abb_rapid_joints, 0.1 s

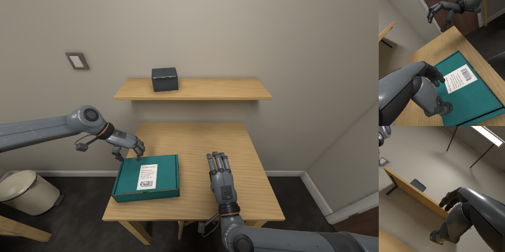R joints 18 60 -76 142 102 80 -82, 429 -83 978, 92 11 -37, 36 5 93, 62, tips 17 7 124, 27 86 125, 6 86 125, -16 86 121. L joints 71 89 -92 100 -49 51 107, 482 245 953, -5 9 -99, -20 97 10, 51, tips 17 -13 124, 27 -81 124, 6 -81 125, -16 -81 121. Torso joints 680. Base. Head 0 42. Camera 134 0 1441, 74 0 -67, 0 -100 0
T_ROB_R: MoveAbsJ [17.6,60.0,-76.2,142.1,102.0,79.5,-82.2], vmax, fine, tool0;
T_ROB_R: g_MoveTo 62.2;
T_ROB_R: Set_thumb [16.6,7.2,123.6];
T_ROB_R: Set_index [27.1,85.5,124.7];
T_ROB_R: Set_middle [5.6,86.2,124.6];
T_ROB_R: Set_ring [-16.1,86.0,121.0];
T_ROB_L: MoveAbsJ [70.5,88.6,-91.8,100.2,-49.3,50.6,107.3], vmax, fine, tool0;
T_ROB_L: g_MoveTo 50.9;
T_ROB_L: Set_thumb [16.7,-13.2,123.6];
T_ROB_L: Set_index [26.6,-80.6,124.4];
T_ROB_L: Set_middle [5.6,-80.7,124.9];
T_ROB_L: Set_ring [-15.6,-80.5,120.8];
Set_torso [679.9];
Set_base [0.0,0.0,0.0];
Set_head [0.0,42.0];

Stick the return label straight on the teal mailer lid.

T_ROB_R: g_MoveTo 61.8;
T_ROB_R: Set_thumb [16.8,7.4,123.6];
T_ROB_R: Set_index [27.3,85.6,124.6];
T_ROB_R: Set_middle [5.6,86.1,124.7];
T_ROB_R: Set_ring [-16.1,85.8,121.0];
T_ROB_L: MoveAbsJ [66.5,96.8,-89.5,101.7,-41.8,50.0,99.7], vmax, fine, tool0;
T_ROB_L: g_MoveTo 59.1;
T_ROB_L: Set_thumb [16.7,-7.2,123.6];
T_ROB_L: Set_index [27.6,-86.6,124.4];
T_ROB_L: Set_middle [5.6,-86.7,124.9];
T_ROB_L: Set_ring [-16.6,-86.5,120.8];
Set_base [-0.1,0.0,0.0];
Set_head [-0.1,42.0];
